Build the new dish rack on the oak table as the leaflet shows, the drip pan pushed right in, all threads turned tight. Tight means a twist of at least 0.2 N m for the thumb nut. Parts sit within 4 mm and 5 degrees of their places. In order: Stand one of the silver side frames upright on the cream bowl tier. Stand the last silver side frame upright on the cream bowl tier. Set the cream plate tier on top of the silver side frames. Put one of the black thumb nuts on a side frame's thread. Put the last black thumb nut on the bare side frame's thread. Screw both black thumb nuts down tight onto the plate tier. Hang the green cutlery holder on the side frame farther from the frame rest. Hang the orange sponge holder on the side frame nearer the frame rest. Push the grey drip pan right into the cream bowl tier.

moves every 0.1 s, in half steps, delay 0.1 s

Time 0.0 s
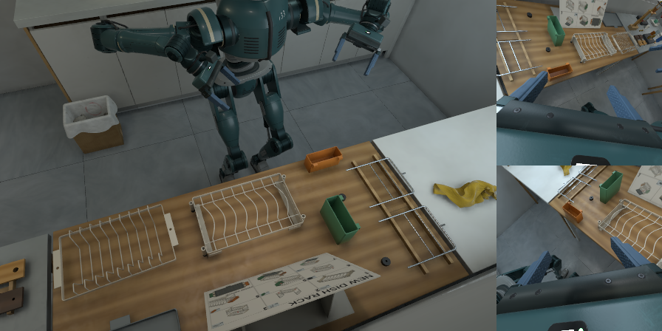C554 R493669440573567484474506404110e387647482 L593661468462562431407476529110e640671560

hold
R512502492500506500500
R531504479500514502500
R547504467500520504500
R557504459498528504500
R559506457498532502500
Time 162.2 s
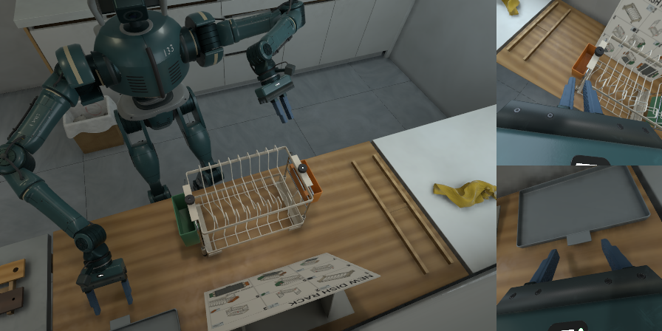C554 R412736292523571433405501468078e343672373 L537673418544571445422499437016e544642515

hold
R502508492
R506518484
R509526478
R511526474
R509526474e534508493
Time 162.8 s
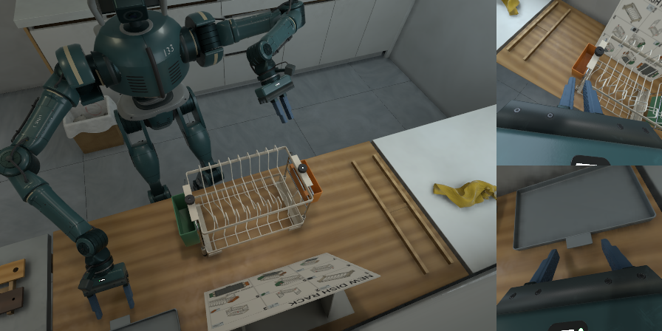C554 R413740289523571433405501468078e349674372 L537673418544571445422499437016e544642515

R509524476
R507520480498500500500
R506516486
R502508492
hold
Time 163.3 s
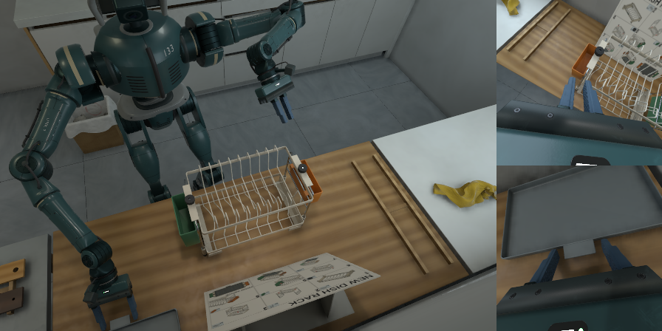C554 R415745283523570433405501468078e356677371 L537673418544571445422500437016e544642515

R500500500
R500500500500500500460
R500500500500500500460
R502500500500500500460
R500500500500500500460
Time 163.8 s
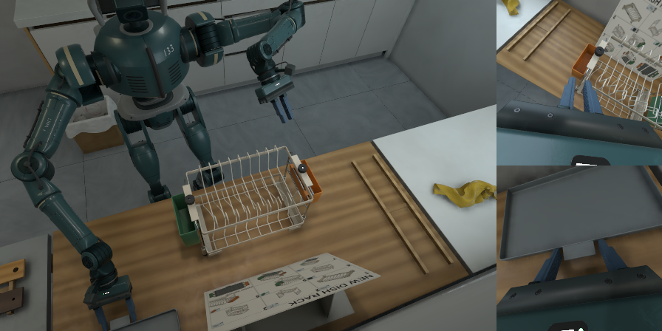C554 R415745283523570433405501468064e356677371 L537673418544571445422499437016e544642515

R500500500500500500460
R500500500500500500490
R500500500500500500490
R500500500500500500490
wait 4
R500488500
R500474502
R502456504
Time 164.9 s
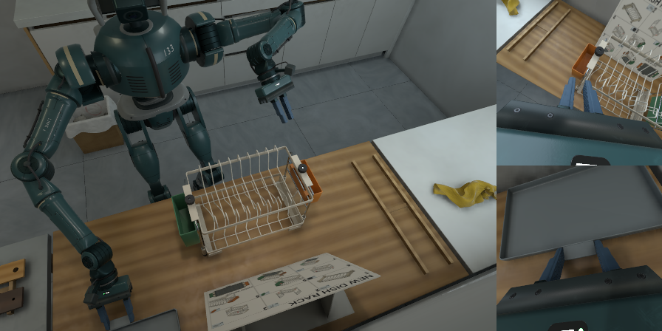C554 R415744283523571433405501468055e355675371 L537673418544571445422500437016e544642515

R504444510
R511430520498502500500
R515420532498504500500
R519412542498504498500e474458499
R519408548498504498500
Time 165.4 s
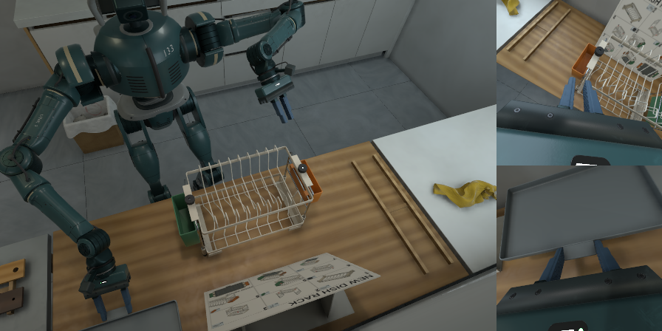C554 R417729288521571433405500470055e349669371 L537673418544571445422499437016e544642515

R519408552498504500500
R519410554498504500500
R519408554498504498500
R517410556500506498500
R521414559500508500500e502462500
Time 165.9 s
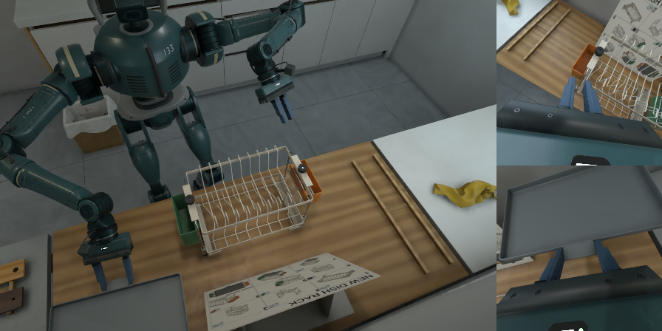C554 R422703304518571432403501475055e343658372 L537673418544571445422499437016e544642515

R526418563498508500500
R538426565498506500500 L500500500
R548436567498506500500
R560444566498506500500
R564452562498504498500
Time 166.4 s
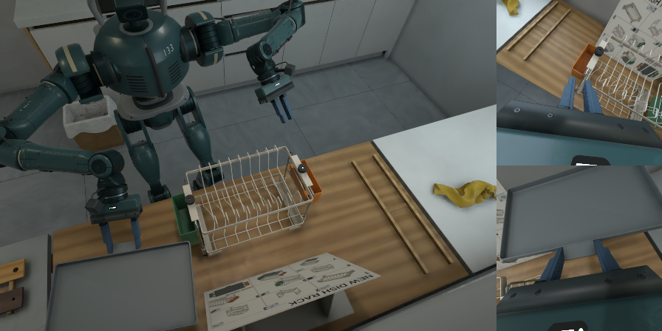C554 R430684320513571431402500481055e349651370 L537673418544571445422500437016e544642515

R561462554498502498500e558472493
R549474543500502500500
R529484523
hold
R500500500
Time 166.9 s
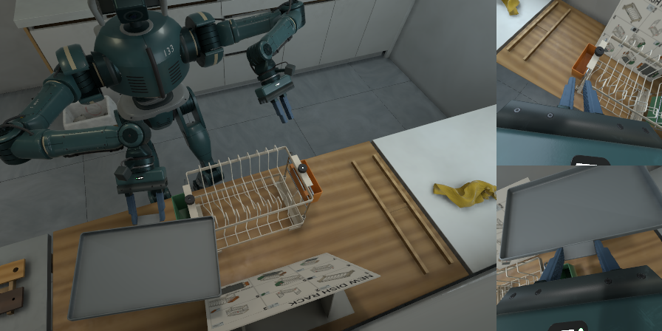C554 R443676332511571430401500484055e363645368 L537673418544571445422499437016e544642515

R498500500496500500500
hold
hold
B499500501
B492501508
